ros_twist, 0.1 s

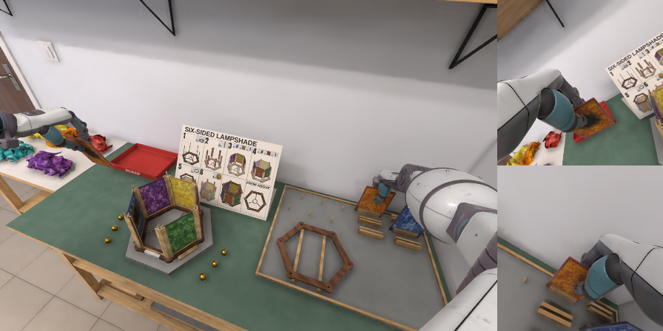R 777 -736 108, 9 -3 -100, 97 -21 10, 2, tips 22 44 153, 34 67 155, 9 67 155. L 626 270 326, 38 -8 -92, -90 20 -39, 0, tips 21 -48 154, 33 -66 155, 9 -67 154. Base. Camera 105 -287 723, 78 7 -62, 12 -99 5

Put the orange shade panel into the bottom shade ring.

right_twist: {linear: {x: 0.000, y: 0.000, z: 0.000}, angular: {x: 0.00, y: 0.00, z: 0.00}}
right_gripper: {position: 0.000}
right_thumb: {thumb_x: 0.008, thumb_y: -0.014, thumb_z: -0.009}
right_index: {index_x: 0.000, index_y: 0.000, index_z: 0.000}
right_middle: {middle_x: 0.000, middle_y: 0.012, middle_z: -0.008}
left_twist: {linear: {x: 0.184, y: 0.113, z: -0.090}, angular: {x: -0.06, y: -0.30, z: -0.01}}
left_gripper: {position: 0.000}
left_thumb: {thumb_x: 0.000, thumb_y: 0.000, thumb_z: 0.000}
left_index: {index_x: 0.000, index_y: 0.000, index_z: 0.000}
left_middle: {middle_x: 0.000, middle_y: 0.000, middle_z: 0.000}
cmd_vel: {linear: {x: 0.000, y: 0.000}, angular: {z: 0.00}}
